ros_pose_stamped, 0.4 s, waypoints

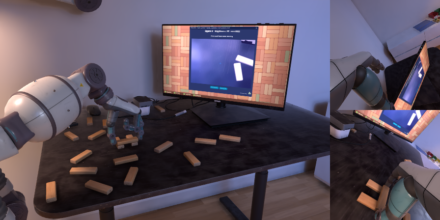R 453 -114 33, 0 -2 -100, 99 -11 0, 50, tips 22 10 154, 21 104 155, 9 55 80. L 814 33 598, 0 0 -100, -100 0 0, 119, tips 21 14 152, 30 -130 154, 6 -130 154. Camera 142 -918 424, 47 82 -32, 86 -50 -1
right_pose: {position: {x: 0.4527, y: -0.1136, z: 0.0334}, orientation: {x: 0.745, y: 0.667, z: -0.007, w: 0.005}}
right_gripper: {position: 0.0497}
right_thumb: {thumb_x: 0.0216, thumb_y: 0.0096, thumb_z: 0.1535}
right_index: {index_x: 0.0214, index_y: 0.1044, index_z: 0.1549}
right_middle: {middle_x: 0.0086, middle_y: 0.0549, middle_z: 0.0795}
left_pose: {position: {x: 0.8143, y: 0.0327, z: 0.5985}, orientation: {x: 0.707, y: -0.708, z: -0.001, w: 0.002}}
left_gripper: {position: 0.1190}
left_thumb: {thumb_x: 0.0214, thumb_y: 0.0135, thumb_z: 0.1519}
left_index: {index_x: 0.0299, index_y: -0.1296, index_z: 0.1536}
left_middle: {middle_x: 0.0058, middle_y: -0.1301, middle_z: 0.1545}

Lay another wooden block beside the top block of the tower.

right_pose: {position: {x: 0.4572, y: -0.1156, z: 0.0515}, orientation: {x: 0.745, y: 0.667, z: -0.006, w: 0.005}}
right_gripper: {position: 0.0663}
right_thumb: {thumb_x: 0.0216, thumb_y: -0.0004, thumb_z: 0.1536}
right_index: {index_x: 0.0214, index_y: 0.1166, index_z: 0.1549}
right_middle: {middle_x: 0.0086, middle_y: 0.0548, middle_z: 0.0889}
left_pose: {position: {x: 0.8142, y: 0.0324, z: 0.5991}, orientation: {x: 0.706, y: -0.708, z: 0.001, w: 0.000}}
left_thumb: {thumb_x: 0.0213, thumb_y: 0.0135, thumb_z: 0.1519}
